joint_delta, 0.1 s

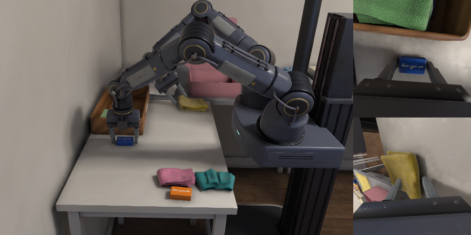R joints 30 52 24 87 -39 87 -73, 386 -306 810, -60 0 -80, 80 -1 -60, 49. L joints -6 64 6 68 -21 52 -67, 594 64 786, 0 -16 -99, -100 -2 0, 71. Torso joints 481. Base. Camera 440 1113 1371, -3 -91 -42, -100 2 3

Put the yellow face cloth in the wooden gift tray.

R504502497509497489502500 L500500500500500500500497 B500500500
